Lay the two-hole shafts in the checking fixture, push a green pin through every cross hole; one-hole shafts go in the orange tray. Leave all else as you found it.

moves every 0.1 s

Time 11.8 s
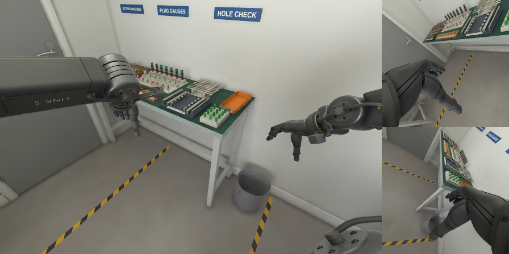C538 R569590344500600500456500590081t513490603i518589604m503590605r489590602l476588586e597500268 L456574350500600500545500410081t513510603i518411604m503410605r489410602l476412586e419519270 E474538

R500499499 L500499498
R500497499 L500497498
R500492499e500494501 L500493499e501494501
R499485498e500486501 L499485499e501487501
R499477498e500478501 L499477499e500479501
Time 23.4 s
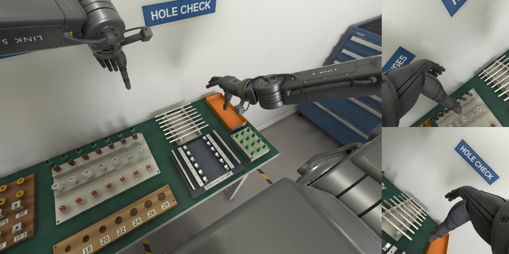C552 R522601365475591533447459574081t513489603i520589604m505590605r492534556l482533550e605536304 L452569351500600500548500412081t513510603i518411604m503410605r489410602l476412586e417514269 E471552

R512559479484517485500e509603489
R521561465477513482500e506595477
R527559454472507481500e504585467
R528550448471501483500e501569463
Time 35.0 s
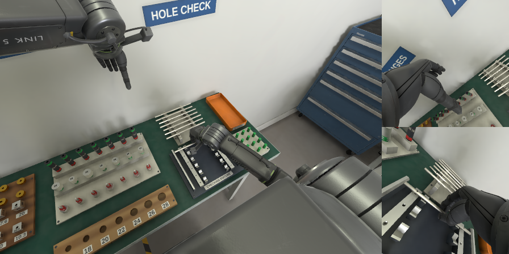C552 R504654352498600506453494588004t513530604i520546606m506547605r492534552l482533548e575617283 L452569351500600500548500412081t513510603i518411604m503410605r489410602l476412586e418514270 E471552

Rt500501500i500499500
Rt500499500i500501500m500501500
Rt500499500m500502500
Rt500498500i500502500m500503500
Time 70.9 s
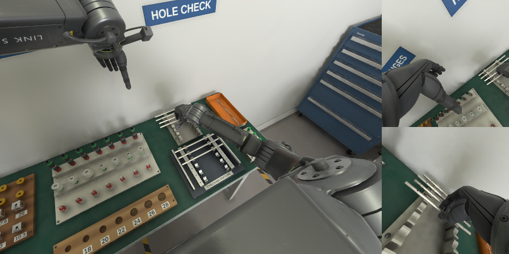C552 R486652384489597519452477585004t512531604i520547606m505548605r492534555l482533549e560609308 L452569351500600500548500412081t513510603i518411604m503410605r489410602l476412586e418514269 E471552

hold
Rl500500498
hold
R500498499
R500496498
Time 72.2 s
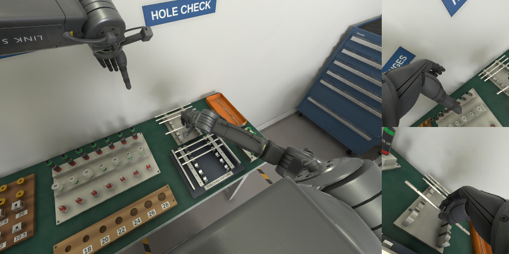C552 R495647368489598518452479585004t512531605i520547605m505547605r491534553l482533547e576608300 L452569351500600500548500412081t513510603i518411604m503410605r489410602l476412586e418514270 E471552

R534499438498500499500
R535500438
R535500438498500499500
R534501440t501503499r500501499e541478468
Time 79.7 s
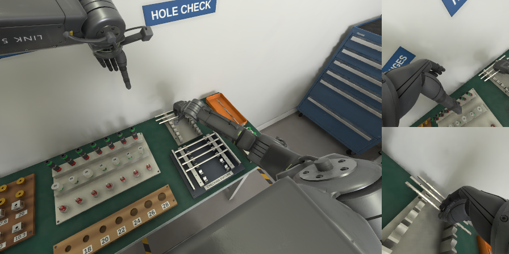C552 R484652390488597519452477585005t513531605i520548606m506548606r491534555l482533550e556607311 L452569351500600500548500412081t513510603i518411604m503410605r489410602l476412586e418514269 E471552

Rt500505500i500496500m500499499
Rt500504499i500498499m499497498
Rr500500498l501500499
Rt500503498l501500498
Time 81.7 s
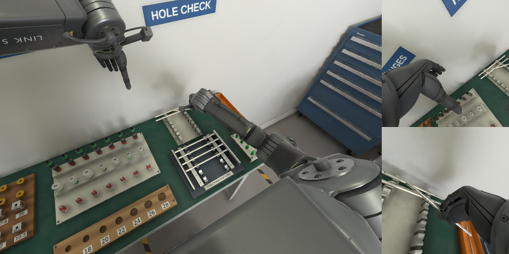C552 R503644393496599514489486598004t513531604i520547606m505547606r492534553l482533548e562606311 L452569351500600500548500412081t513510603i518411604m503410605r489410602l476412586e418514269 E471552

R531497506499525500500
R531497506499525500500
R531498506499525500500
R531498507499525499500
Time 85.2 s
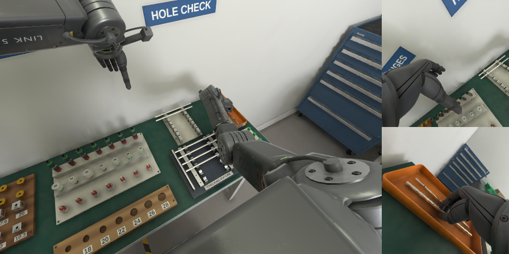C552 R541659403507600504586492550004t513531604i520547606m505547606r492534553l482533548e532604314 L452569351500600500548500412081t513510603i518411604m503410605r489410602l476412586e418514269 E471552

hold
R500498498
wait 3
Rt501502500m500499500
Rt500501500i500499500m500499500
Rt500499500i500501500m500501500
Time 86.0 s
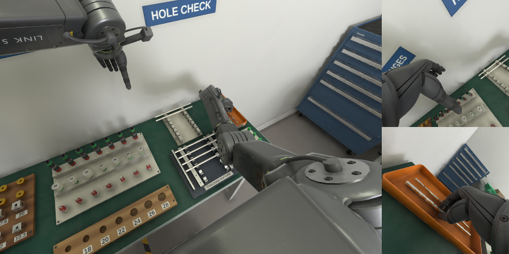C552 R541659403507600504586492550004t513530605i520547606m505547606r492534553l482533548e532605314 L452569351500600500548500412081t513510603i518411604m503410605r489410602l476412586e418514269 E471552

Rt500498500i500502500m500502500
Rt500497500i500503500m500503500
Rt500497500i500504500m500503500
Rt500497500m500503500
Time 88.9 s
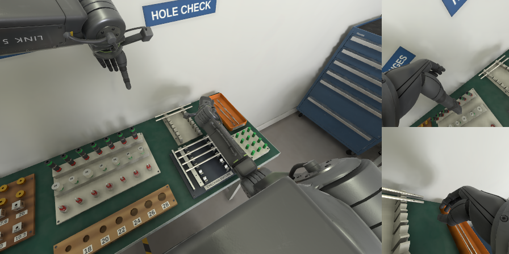C552 R512645396494589545516457589013t513527605i520552606m505553605r492534555l482533550e551621290 L452569351500600500548500412081t513510603i518411604m503410605r489410602l476412586e418514270 E471552

R470500492510477498500
R471500492510476498500
R471501492511476498500
R471501492511476498500
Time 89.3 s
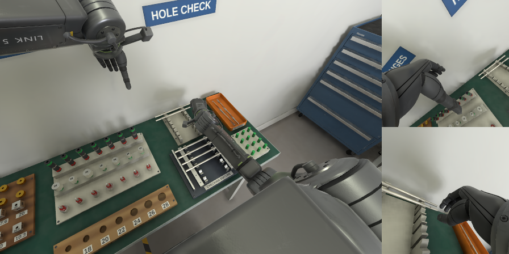C552 R501645394483584552489446583013t513527605i520552606m505553605r492534555l482533550e555621290 L452569351500600500548500412081t513510603i518411604m503410605r489410602l476412586e418514270 E471552

R471501493510477498500
R471500493510478498500
R469502493508481498500
R467504493506485498500
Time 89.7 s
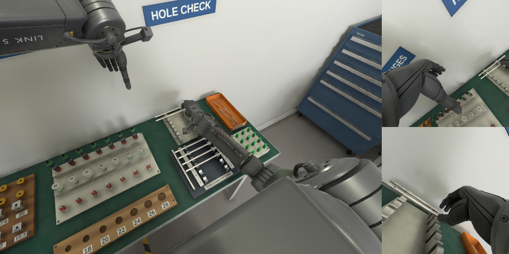C552 R491646392472578556469438572013t513527605i520552606m505553605r492534555l482533550e558619293 L452569351500600500548500412081t513510603i518411604m503410605r489410602l476412586e418514270 E471552

R469506493504490499500
R474505494
R483504495
R490501497
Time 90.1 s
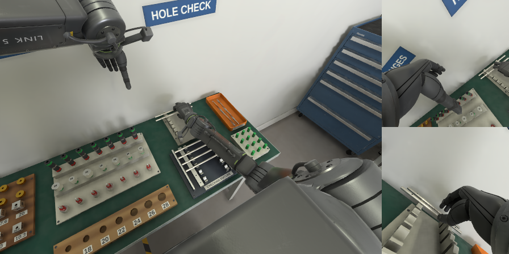C552 R482648390468577556462436567013t513527605i520552606m505553605r492534555l482533550e553619294 L452569351500600500548500412081t513510603i518411604m503410605r489410602l476412586e418514270 E471552

hold
hold
hold
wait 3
R500501499
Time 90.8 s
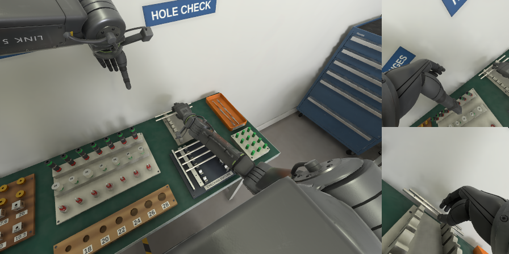C552 R481648390468577556462436567013t513527605i520552606m505553605r492534555l482533550e552619294 L452569351500600500548500412081t513510603i518411604m503410605r489410602l476412586e418514270 E471552

R499503501
R498506503
R496508505
R496509505
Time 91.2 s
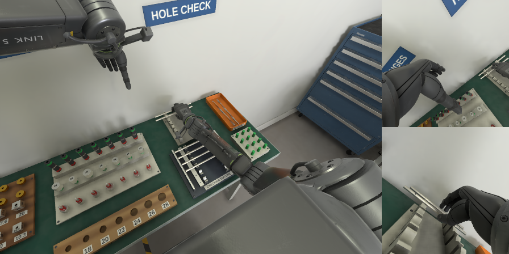C552 R480650392468576556462436566013t513527605i520552606m505553605r492534555l482533550e550620294 L452569351500600500548500412081t513510603i518411604m503410605r489410602l476412586e418514270 E471552

R496508505
R497506503
R498504502
hold
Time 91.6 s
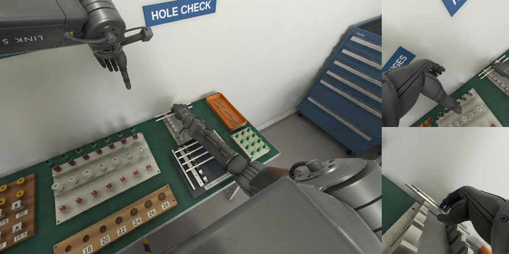C552 R480653393468577556462436567013t513527605i520552606m505553605r492534555l482533550e547620295 L452569351500600500548500412081t513510603i518411604m503410605r489410602l476412586e418514270 E471552

hold
R499499499
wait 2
Rt500506500i500494500m500495500
hold
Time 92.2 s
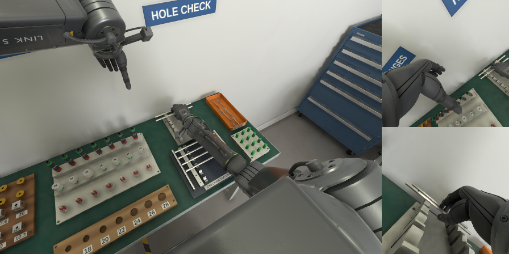C552 R479653393468577556462436567008t513529605i521550606m505550605r492534555l482533550e546620295 L452569351500600500548500412081t513510603i518411604m503410605r489410602l476412586e418514270 E471552

Rt500506500i500493500
Rt500506500i499498499m500499500
Rt500504498i499495498m500498499
Rr500500499l500500499
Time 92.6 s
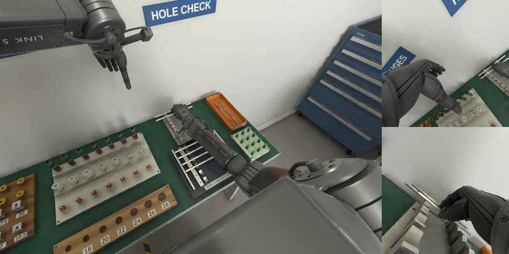C552 R479653393468576556462436567004t513532605i521548606m505549605r492534555l482533550e546620295 L452569351500600500548500412081t513510603i518411604m503410605r489410602l476412586e418514270 E471552

Rr500500498
Rl501500498
R500497498
R500495498
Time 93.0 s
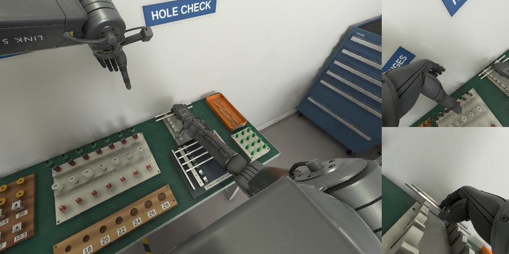C552 R479653393468577556462436567004t512532604i521548606m505549605r492534553l482533548e546620295 L452569351500600500548500412081t513510603i518411604m503410605r489410602l476412586e418514269 E471552

R502491496499500499500
R504485492498500498500
R511483483495500497500e536492507
R518484469492500495500e549489504
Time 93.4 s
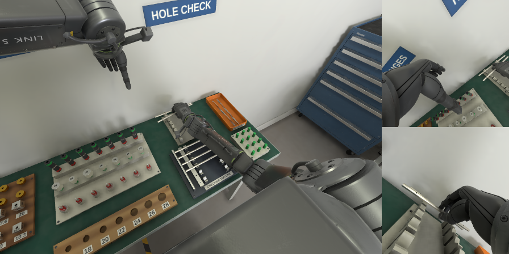C552 R481649391470579553461438568004t512531604i521546605m505548605r492534553l482533548e552619296 L452569351500600500548500412081t513510603i518411604m503410605r489410602l476412586e418514269 E471552

R525488455489500494500t501504499i499498499r500501499
R530492444486499493500
R534495438485499492500
R535498436485499492500
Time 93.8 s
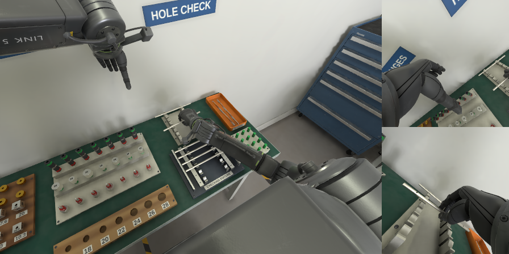C552 R491646374476588542457452576004t512531604i520546605m505548605r492535552l482533548e570615294 L452569351500600500548500412081t513510603i518411604m503410605r489410602l476412586e418514270 E471552

R536499435485500491500
R536499435485500491500
R536498435485500491500e546475485
R536498436485499492500
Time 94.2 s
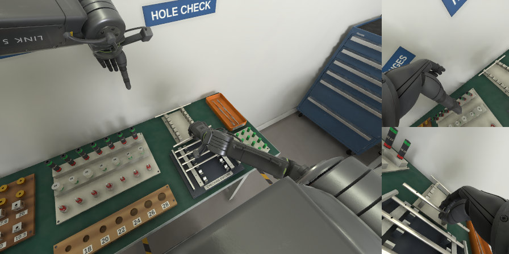C552 R503647353484595527453469583004t512531604i520546605m505548605r492535552l482533548e586609287 L452569351500600500548500412081t513510603i518411604m503410605r489410602l476412586e418514270 E471552

R536499436485500492500
R536499437485500492500
R534501441487500492500
R530505447489500493500
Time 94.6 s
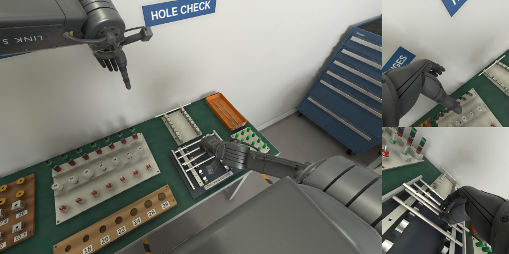C552 R514647333492599512451485586004t512531604i520547605m505548605r492535552l482533548e599599282 L452569351500600500548500412081t513510603i518411604m503410605r489410602l476412586e418514270 E471552

R523508458492500495500
R516509472
R509508483e507492495
Re504495499
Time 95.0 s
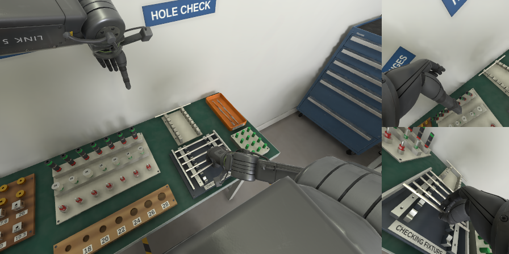C552 R520650324496600507451492587004t512531604i520547605m505548605r492535552l482533548e604594278 L452569352500600500548500412081t513510603i518411604m503410605r489410602l476412586e418514270 E471552

Rt502504499i500499500l500501500
hold
R500499499
R500499499
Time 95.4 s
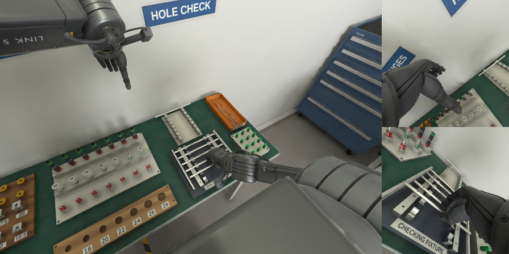C552 R520650324496600507451492587004t513531604i521548606m505548605r492535552l482534548e604594278 L452569352500600500548500412081t513510603i518411604m503410605r489410602l476412586e418514270 E471552

hold
hold
hold
hold
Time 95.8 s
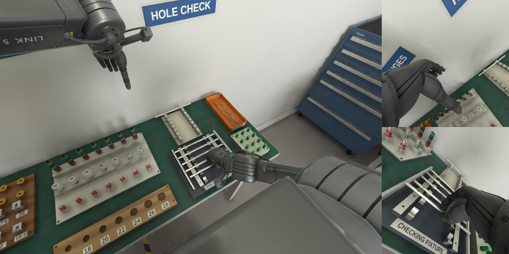C552 R520650324496600507451492587004t513531604i521548606m505548605r492535552l482534548e604594278 L452569352500600500548500412081t513510603i518411604m503410605r489410602l476412586e418514270 E471552

R499500499
hold
hold
hold
R500500499
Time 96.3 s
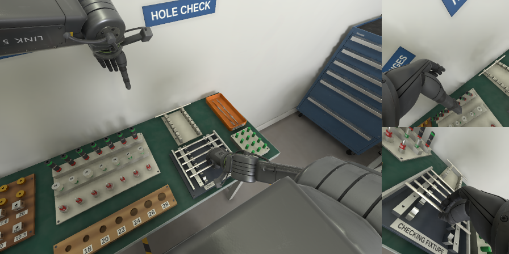C552 R520651324496600507451492587004t513531604i521548606m505548605r492535552l482534548e604594278 L452569352500600500548500412081t513510603i518411604m503410605r489410602l476412586e418514270 E471552

R500502499501500501500
R500505499502500501500
R500507499502500502500
R500507499
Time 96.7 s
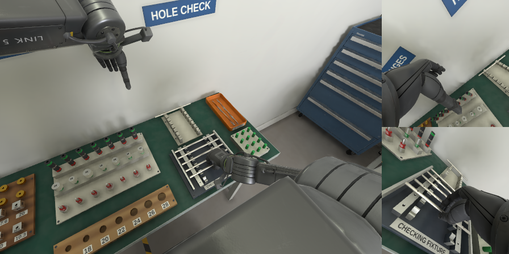C552 R520652324495600508451490587004t513531604i521548606m505548605r492535552l482534548e604594277 L452569352500600500548500412081t513510603i518411604m503410605r489410602l476412586e418514270 E471552

R499506499
R499505498
hold
R500502499
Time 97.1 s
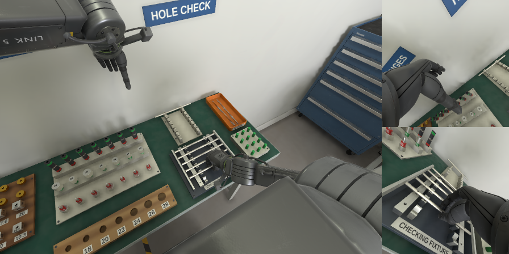C552 R520654324494599509451489586004t513531604i521548606m505548605r492535552l482534548e604595276 L452569352500600500548500412081t513510603i518411604m503410605r489410602l476412586e418514270 E471552

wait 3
Rt500503499
Rt500501500i500499500m500499500
Rt500499500i500501500m500501500
Rt500498500i500502500m500502500
Rt500498500i500503500m500503500
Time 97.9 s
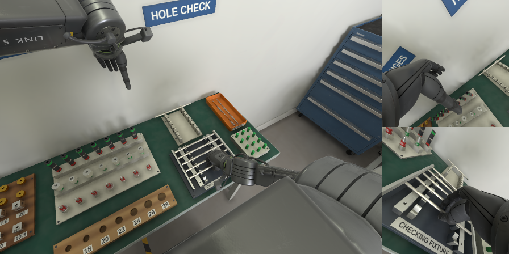C552 R520654324494599509451489586007t513530604i521549606m505549605r492535552l482534548e604596276 L452569352500600500548500412081t513510603i518411604m503410605r489410602l476412586e418514270 E471552

Rt500497500i500503500m500503500
Ri500504500r500500501l500500501
hold
Ri499501499r500500502
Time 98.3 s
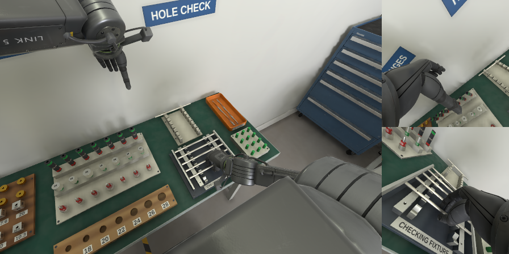C552 R520654324494599509451489586013t513527605i521553606m505552605r492535553l482534548e604596276 L452569352500600500548500412081t513510603i518411604m503410605r489410602l476412586e418514270 E471552

Rl500500501
R500497499
R500491499r500499501
R498485501501500500500
R493481509502500500500
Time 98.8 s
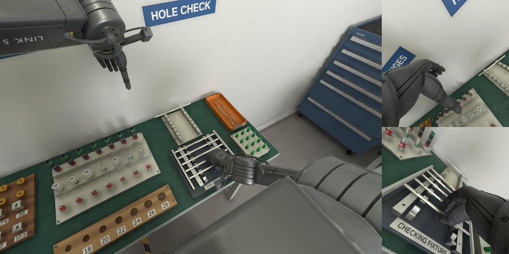C552 R520652325494599509451489586012t513527604i520552605m505552605r492534555l482534549e604595276 L452569352500600500548500412081t513510603i518411604m503410605r489410602l476412586e418514270 E471552

R487479520503500501500l500499501
R479483535503500501500
R472489548503500502500
R467494556504500502500
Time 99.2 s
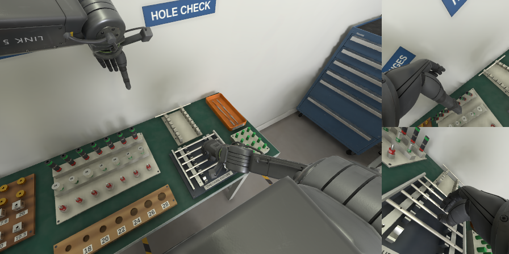C552 R515647332493599511451487586012t513527604i520552605m505552605r492534555l482533550e599598283 L452569352500600500548500412081t513510603i518411604m503410605r489410602l476412586e418514270 E471552

R465496560504500502500
R464496561504500503500
R464496562504500503500
R464497562505500503500
